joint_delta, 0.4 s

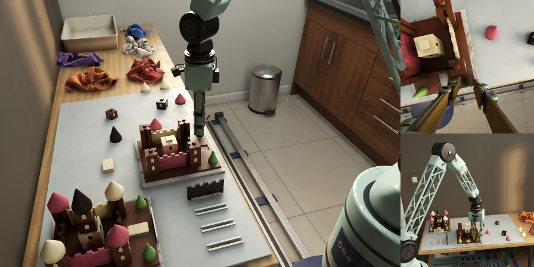R joints 53 31 122 0 28 -33, 407 -503 854, 0 0 -100, -34 -94 0, 40. Torso joints 22. Base. Camera 646 323 1454, -23 -77 -60, -96 28 0

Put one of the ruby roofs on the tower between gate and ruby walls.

R516463449507588478518 B500500500
